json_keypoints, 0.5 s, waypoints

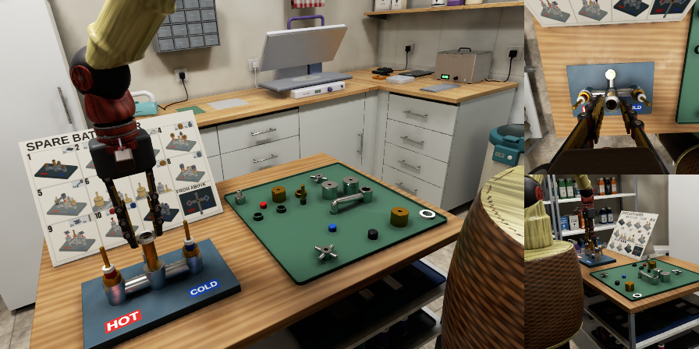R 545 462 151, 0 0 -100, -8 -100 0, 33. Base. Camera -20 533 486, 78 -46 -42, -54 -84 -7
{"arm": {"points": [545.7, 462.4, 270.9, 547.4, 488.5, 150.8, 543.1, 435.3, 151.0]}, "base": [0.0, 0.0, 0.000]}

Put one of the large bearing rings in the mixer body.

{"arm": {"points": [545.5, 462.1, 259.1, 547.1, 482.7, 139.1, 543.7, 441.2, 139.2]}, "base": [0.1, 0.1, 0.000]}
